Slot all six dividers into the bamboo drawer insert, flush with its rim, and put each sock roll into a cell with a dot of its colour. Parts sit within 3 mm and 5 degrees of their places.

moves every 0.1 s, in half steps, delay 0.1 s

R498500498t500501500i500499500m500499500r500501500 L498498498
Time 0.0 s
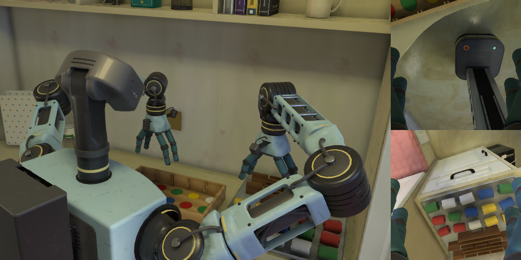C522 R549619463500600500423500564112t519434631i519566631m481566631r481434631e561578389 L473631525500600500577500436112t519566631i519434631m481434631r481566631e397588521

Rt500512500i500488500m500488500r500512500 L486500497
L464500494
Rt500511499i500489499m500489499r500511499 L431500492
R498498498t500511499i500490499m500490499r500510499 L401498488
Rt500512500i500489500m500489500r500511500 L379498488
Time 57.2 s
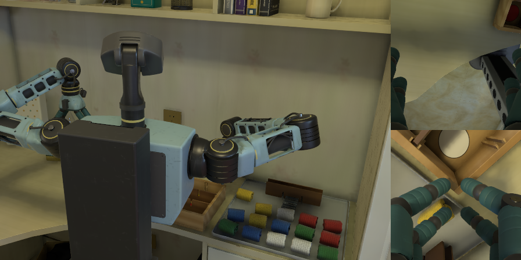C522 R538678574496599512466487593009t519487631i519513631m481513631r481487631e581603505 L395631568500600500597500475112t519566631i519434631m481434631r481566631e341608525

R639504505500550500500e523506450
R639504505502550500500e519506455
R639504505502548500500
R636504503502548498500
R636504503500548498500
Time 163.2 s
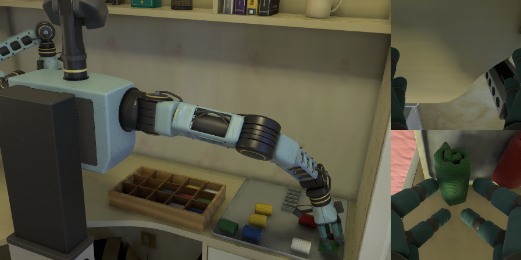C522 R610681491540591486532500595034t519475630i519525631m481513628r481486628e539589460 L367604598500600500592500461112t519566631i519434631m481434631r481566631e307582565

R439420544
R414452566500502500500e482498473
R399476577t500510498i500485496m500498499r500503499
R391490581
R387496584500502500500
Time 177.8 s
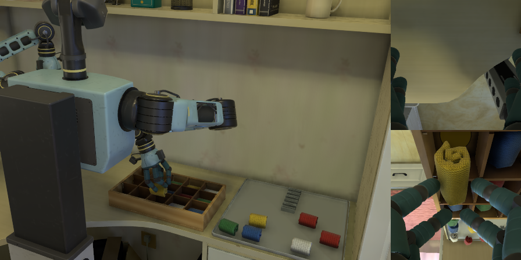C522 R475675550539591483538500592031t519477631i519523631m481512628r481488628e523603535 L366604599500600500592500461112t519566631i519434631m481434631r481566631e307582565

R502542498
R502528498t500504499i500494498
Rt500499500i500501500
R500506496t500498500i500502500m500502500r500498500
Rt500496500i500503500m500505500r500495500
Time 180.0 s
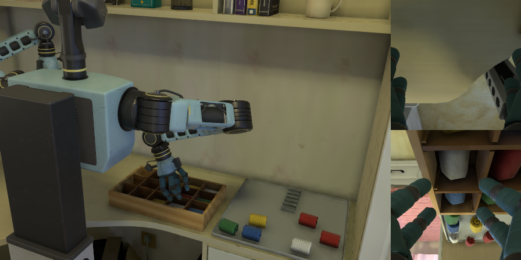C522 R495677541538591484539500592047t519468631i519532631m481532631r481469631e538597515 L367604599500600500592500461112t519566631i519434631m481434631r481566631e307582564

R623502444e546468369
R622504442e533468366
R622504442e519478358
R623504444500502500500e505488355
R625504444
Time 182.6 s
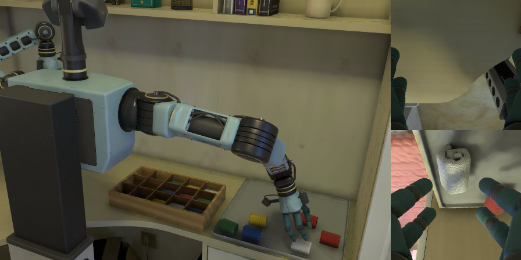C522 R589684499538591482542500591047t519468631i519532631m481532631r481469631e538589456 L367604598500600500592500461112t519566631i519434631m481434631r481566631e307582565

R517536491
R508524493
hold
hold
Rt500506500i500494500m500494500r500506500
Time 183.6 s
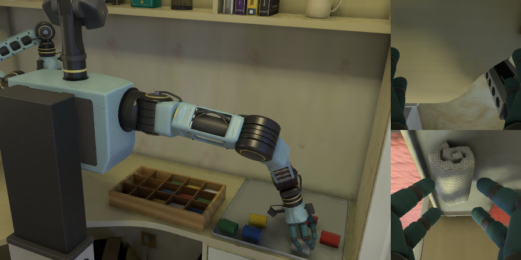C522 R592690498538591482542500591041t519472631i519528631m481522630r481479629e539589460 L367604599500600500592500461112t519566631i519434631m481434631r481566631e307582565

Rt500511498m500493499r500507499
hold
Rm500498500r500502500
hold
hold
R498474500
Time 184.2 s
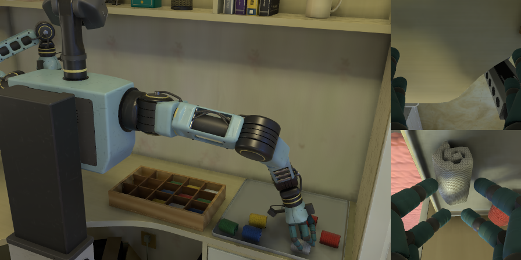C522 R592690498538591482542500591035t519475631i519526631m481513628r481487628e539589460 L367604598500600500592500461112t519566631i519434631m481434631r481566631e307582565

R498448500
R496410500
R490388505
R461398521
R427424541
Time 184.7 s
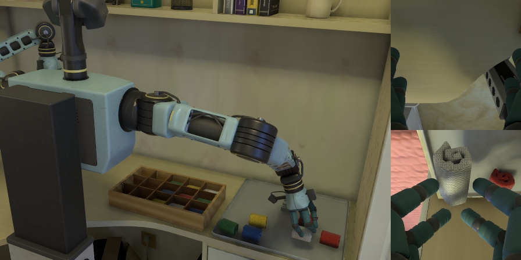C522 R591676498538591482542500591033t519475631i519525631m481513628r481487628e536588453 L367604598500600500592500461112t519566631i519434631m481434631r481566631e307582565

R398458559500498500500
R384480568e505502510
R376492570e516506525
R374496572e523508541
R372498572
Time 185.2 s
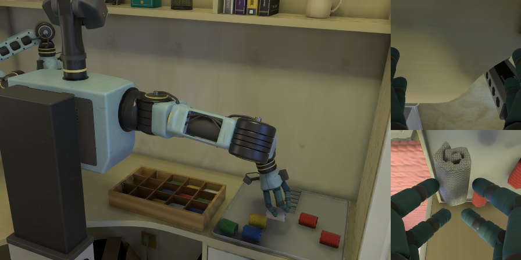C522 R567668513539590483541499591033t519476630i519525631m481513628r481487628e536587453 L367604599500600500592500461112t519566631i519434631m481434631r481566631e307582565

R372500572
R372500572t500510498i500485496m500497499r500503499
R372500570500498500500
R372498570
R372498570
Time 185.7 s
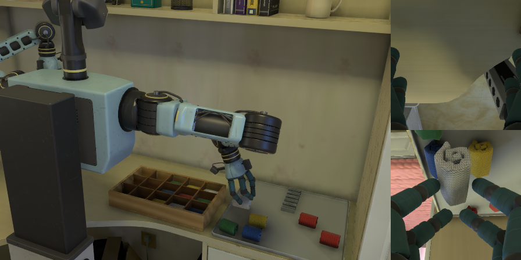C522 R542668528540590483540499591031t519477631i519524631m481511627r481489627e543589471 L367604599500600500592500461112t519566631i519434631m481434631r481566631e307582565

R372498570e515512637
R374498570e502512648
R374498570500498502500e490512649
R374498572e474518650
R374498572e459520647
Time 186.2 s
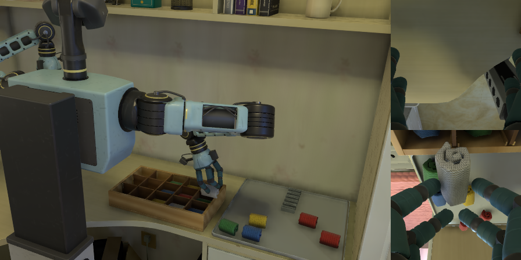C522 R516668544540590483540500592031t519477631i519524631m481511627r481489627e543592501 L367604599500600500592500461112t519566631i519434631m481434631r481566631e307582565

R374498572e447524640
R372500570e435526633
R374500570e424524623
R374498570e415522614
R374498570502498502500e407520604
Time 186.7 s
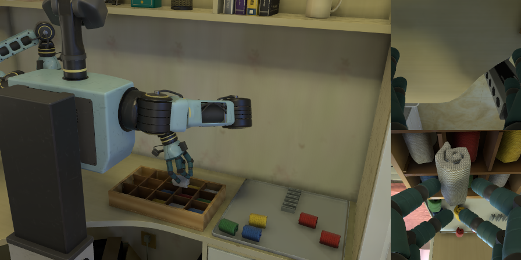C522 R489667559540590483540500592030t519477631i519524631m481511627r481489627e530597529 L367604599500600500592500461112t519566631i519434631m481434631r481566631e307582565

R376498568e396506599
R384500566e399494585
R409504552e414494564
R436510536
R465516520
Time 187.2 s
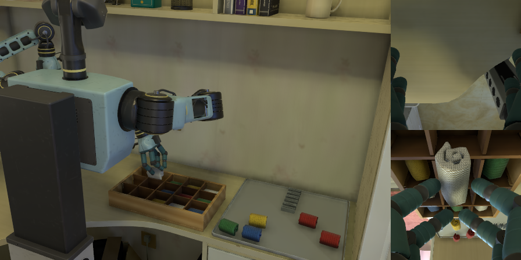C522 R469668571540590483539500592030t519477631i519524631m481511627r481489627e513598544 L366605599500600500592500461112t519566631i519434631m481434631r481566631e307582565

R485520509
hold
hold
R500502498
hold
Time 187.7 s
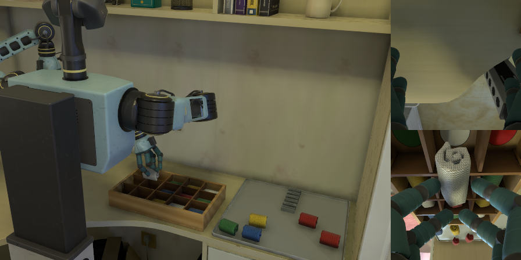C522 R465671573539590484539499592030t519477631i519524631m481511627r481489627e508599547 L367604599500600500592500461112t519566631i519434631m481434631r481566631e307582565

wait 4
R502500496
hold
hold
hold
R502516498
R504532498
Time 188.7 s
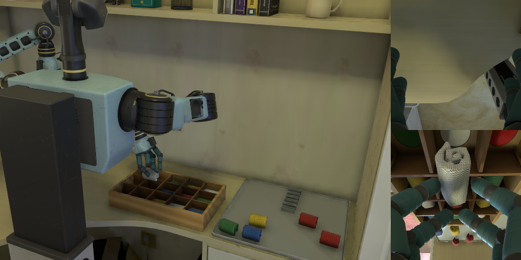C522 R465671573539591484539499592030t519477631i519524631m481511627r481489627e508600547 L366604599500600500592500461112t519566631i519434631m481434631r481566631e307582565

R502546498
R502550498
R502544498500498500500
R502534498t500506498i500489497
R502520496t500502499i500496499
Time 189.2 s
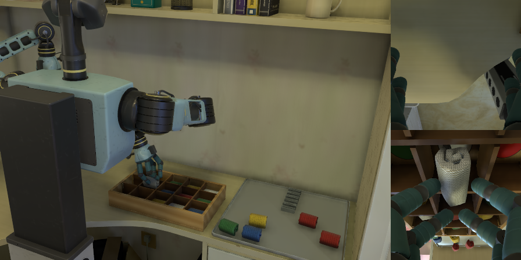C522 R466681573540590484538500592030t519477631i519524631m481511627r481489627e506604546 L366604599500600500592500461112t519566631i519434631m481434631r481566631e307582565

R502510496500500502500t500499500i500501500m500501500r500499500
Rt500497500i500503500m500503500r500497500
Rt500495500i500505500m500506501r500494501
Rt500494500i500506500m500513502r500487502
Rt500497500i500504500m500513503r500487503
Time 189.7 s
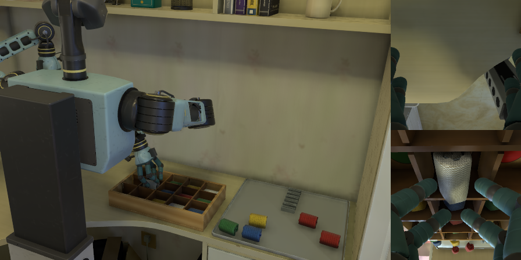C522 R466682573539591484538500592041t519471631i519529631m481517628r481483628e506605546 L367604599500600500592500461112t519566631i519434631m481434631r481566631e307582565

Ri500500501m500511503r500489503
Rt500500501m500507502r500493502
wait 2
Rm500502500r500498500
Rt500499500i500500499
Rm500501500
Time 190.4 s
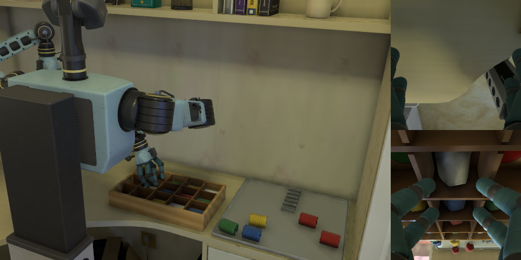C522 R466682573539591484538500592041t519471631i519529632m481528631r481472631e506605546 L366604599500600500592500461112t519566631i519434631m481434631r481566631e307582565

hold
R502494498t500496500i500503500m500503500r500497500
R510478495
R527462490t500496500m500502500
R565464480t500499500e555470476
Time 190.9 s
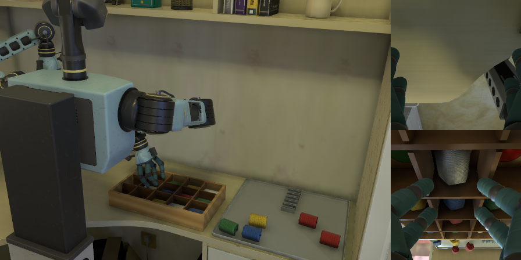C522 R467680573539591484538500592046t519468631i519531631m481531631r481469631e508603545 L366605599500600500592500461112t519566631i519434631m481434631r481566631e307582565

R600478471500502500500e581468455
R626492464t500501500e590470440
R636498463500504498500
R638502461
R636502461498504498500
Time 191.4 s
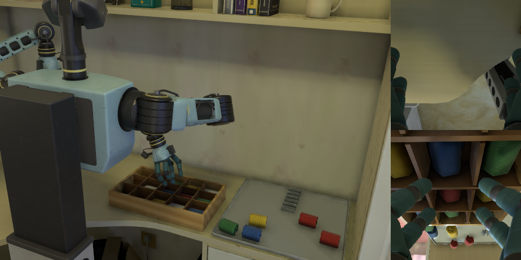C522 R489677567539591484539500592047t519468631i519531631m481531631r481468631e527597533 L367604599500600500592500461112t519566631i519434631m481434631r481566631e307582565

R636502461
R638502461500504500500e562478408
R638502461e554472408
R638504461
R638502461500502498500
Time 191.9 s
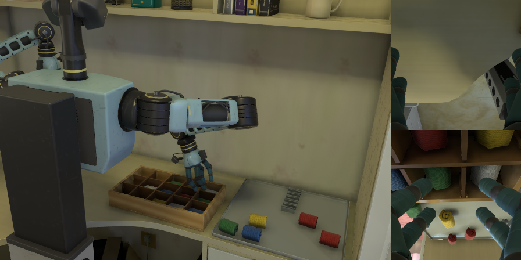C522 R517678560538591483541500591047t519468631i519531631m481531631r481468631e540593513 L367604599500600500592500461112t519566631i519434631m481434631r481566631e307582565

R638504461
R638502461500502498500
R638502461500502498500
R638502461500504500500
R638502461e507492449
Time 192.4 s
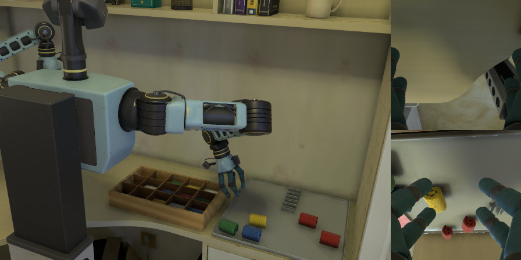C522 R546678552538591482543500590047t519468631i519531631m481531631r481468631e544591496 L367604599500600500592500461112t519566631i519434631m481434631r481566631e307582565

R636502461e505490458
R636502461500502498500
R636502461
R636502463500504498500
R636502463
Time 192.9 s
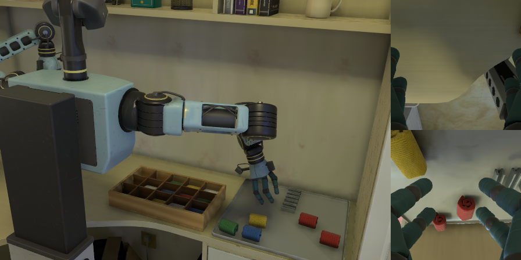C522 R575679544537591481545501589047t519468631i519531631m481531631r481468631e545590489 L367604598500600500592500461112t519566631i519434631m481434631r481566631e307582565

R630502463
R608500471
R581500477502502498500
R547498487
hold
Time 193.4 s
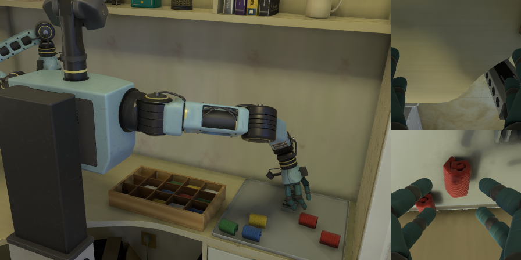C522 R599680538537591480546501589047t519468631i519531631m481531631r481468631e545592491 L367604598500600500592500461112t519566631i519434631m481434631r481566631e307582565

hold
hold
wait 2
R498500500
R496500502
hold
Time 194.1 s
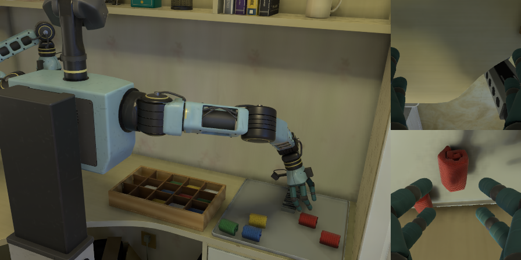C522 R600680537537591481547500588047t519468631i519531631m481531631r481468631e545592491 L367604598500600500592500461112t519566631i519434631m481434631r481566631e307582565

R496498500
hold
hold
R500500498
R509510491
R521522487
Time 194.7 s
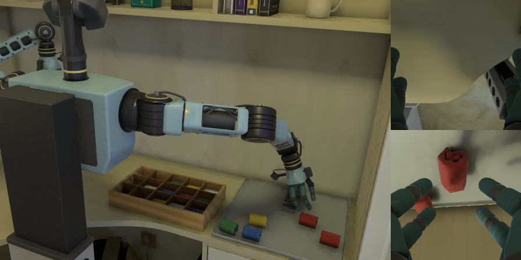C522 R600680538537591481547500588047t519468631i519531631m481531631r481468631e545592491 L367604598500600500592500461112t519566631i519434631m481434631r481566631e307582565

R531534480e496512524
R535542480
R529542482
R517538489
R508524493500500498500
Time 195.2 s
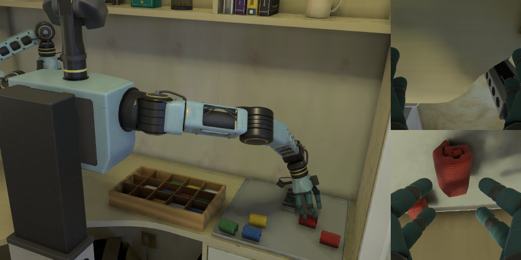C522 R606688534537591480547500588047t519468631i519531631m481531631r481468631e544596497 L367604599500600500592500461112t519566631i519434631m481434631r481566631e307582565

hold
hold
Rt500506500i500494500m500494500r500505500
Rt500502500i500498500m500498500r500502500
Rt500505499i500493499m500493499r500507499
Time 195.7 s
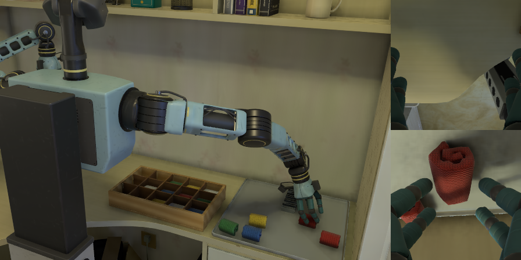C522 R607690534538590480547500588043t519470631i519530631m481529631r481470631e543597498 L367604598500600500592500461112t519566631i519434631m481434631r481566631e307582565

Rt500507498i500488497m500489497r500511498
Rt500508498i500486497m500488497r500512498
Rt500510498i500485497m500490498r500511498
Rt500510498i500485497m500493499
Rt500510498i500485497
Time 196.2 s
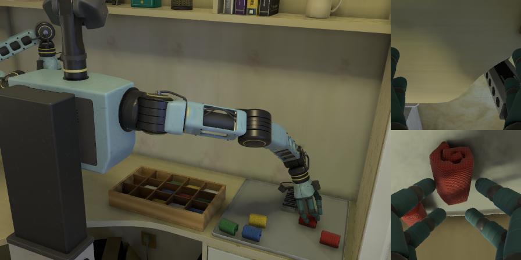C522 R607690534538590480547500588038t519473631i519527631m481516628r481483629e543597498 L367604598500600500592500461112t519566631i519434631m481434631r481566631e307582565

hold
hold
hold
R498474498
R498448498
R496410498
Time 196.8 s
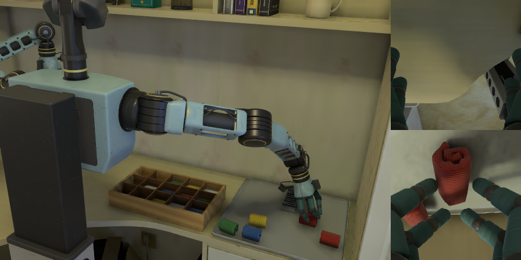C522 R607687534538590480547500588034t519474630i519525631m481513628r481486628e544596496 L367604599500600500592500461112t519566631i519434631m481434631r481566631e307582565

R490390501
R459398515
R424424529
R393456543498498500500
R377478550e502486498
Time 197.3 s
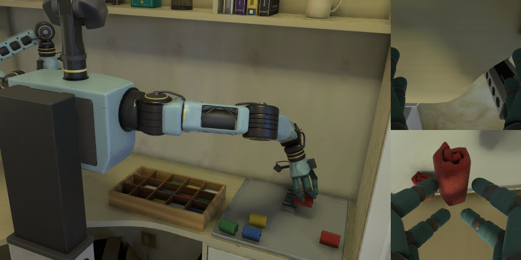C522 R597669538538590481546500589033t519475630i519524631m481513628r481486628e545588485 L367604598500600500592500461112t519566631i519434631m481434631r481566631e307582565

R367490555e501488514
R365496553500498502500
R365498553500498502500t500510498i500486496m500497499r500503499
R365498553500496502500
R365500553
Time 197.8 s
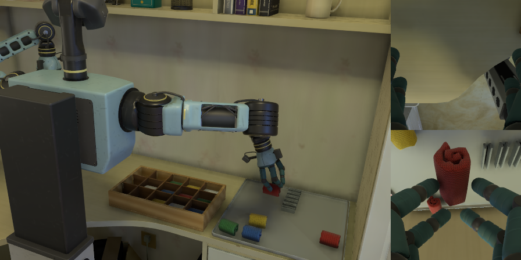C522 R570668550539590481545499590032t519476630i519524631m481511627r481488628e545587490 L367604598500600500592500461112t519566631i519434631m481434631r481566631e307582565

R363500553
R365500553500498502500e491498573
R365500553
R365498553500498502500
R365498553500498502500
